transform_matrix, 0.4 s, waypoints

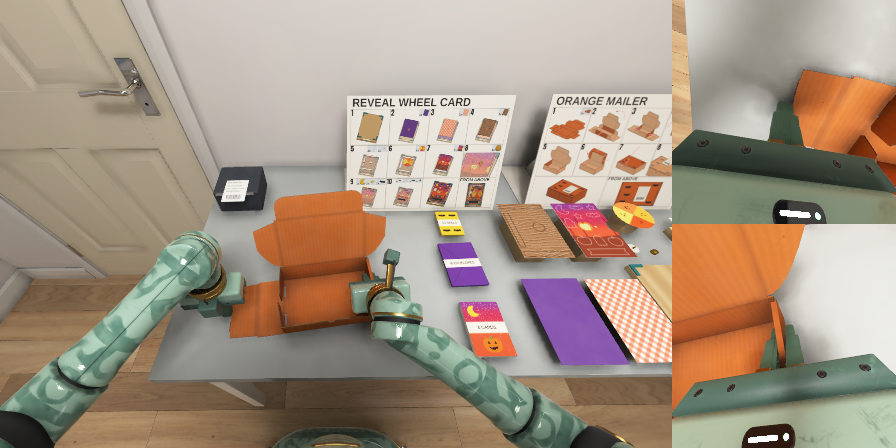R 452 -75 23, 72 9 -68, 13 -99 0, 6. L 381 237 12, 0 4 -100, 14 -99 -4, 0. Base. Head 0 51. Camera 151 0 592, 63 0 -78, 0 -100 0
right matrix: 0.679 0.126 0.723 0.452 0.089 -0.992 0.089 -0.075 0.729 0.003 -0.685 0.023; gripper: 0.006
left matrix: 0.990 0.139 -0.001 0.381 0.139 -0.989 0.041 0.237 0.004 -0.040 -0.999 0.012; gripper: 0.000
base: 0.000 0.000 0.000
head: 0.001 0.889

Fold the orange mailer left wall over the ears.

right matrix: 0.667 0.120 0.736 0.453 0.083 -0.993 0.087 -0.075 0.741 0.003 -0.672 0.019; gripper: 0.004
left matrix: 0.990 0.139 -0.004 0.381 0.139 -0.990 0.003 0.232 -0.003 -0.004 -1.000 0.016
